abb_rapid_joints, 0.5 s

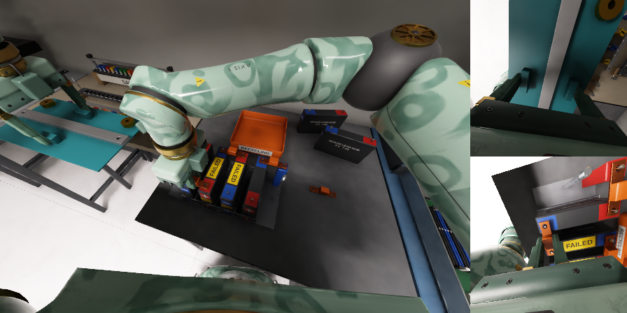R joints 110 -8 -94 97 -111 100 -3, 341 117 119, 0 0 -100, 97 -24 0, 17. L joints 108 78 -78 109 150 -138 -19, 421 420 207, 0 0 -100, 97 -24 0, 99. Torso joints 277. Base. Head 4 53. Camera 166 6 453, 60 4 -80, 7 -100 0
T_ROB_R: MoveAbsJ [110.3,-8.3,-94.3,96.8,-111.3,100.2,-2.9], vmax, fine, tool0;
T_ROB_R: g_MoveTo 17.1;
T_ROB_L: MoveAbsJ [108.0,77.9,-78.3,108.9,150.3,-137.7,-19.5], vmax, fine, tool0;
T_ROB_L: g_MoveTo 99.4;
Set_torso [276.8];
Set_base [0.0,0.0,0.0];
Set_head [3.9,53.0];

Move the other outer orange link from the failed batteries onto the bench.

T_ROB_R: MoveAbsJ [116.8,4.2,-90.6,105.1,-106.5,104.4,-8.7], vmax, fine, tool0;
T_ROB_R: g_MoveTo 0.0;
T_ROB_L: MoveAbsJ [108.3,77.9,-78.3,108.9,150.5,-137.9,-19.2], vmax, fine, tool0;
T_ROB_L: g_MoveTo 89.4;
Set_base [-0.1,0.1,0.0];
